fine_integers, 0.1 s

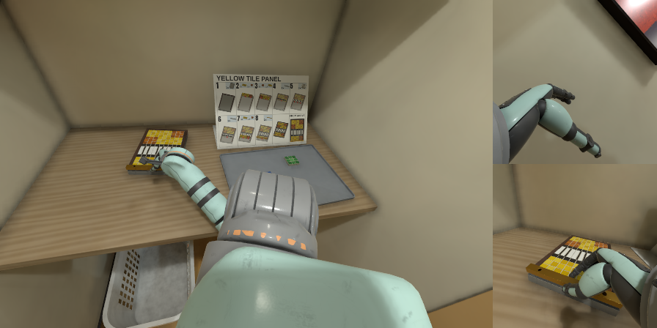R 442 -546 878, 63 8 -78, 26 -96 10, 6, tips 12 26 105, 13 51 105, 6 38 53. L 348 286 990, 79 -59 17, -55 -80 -25, 81, tips 13 10 103, 18 -89 104, 3 -89 105. Base. Head -78 41. Camera 60 -83 1401, 9 -74 -67, -97 -21 10
44172,-54564,87808,29190,4366,10497,600,1231,2602,10494,1322,5133,10536,552,3791,5280,34800,28595,98959,16647,-8104,21584,8060,1269,1026,10333,1784,-8897,10428,341,-8946,10526,0,0,0,-13603,7154

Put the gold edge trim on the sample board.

44167,-54583,87772,29198,4360,10491,1310,1231,2002,10494,1222,5733,10536,547,3740,5345,34800,28569,98966,16640,-8101,21590,8060,1268,1024,10334,1784,-8896,10429,341,-8945,10527,-4,-1,-3,-13589,7157
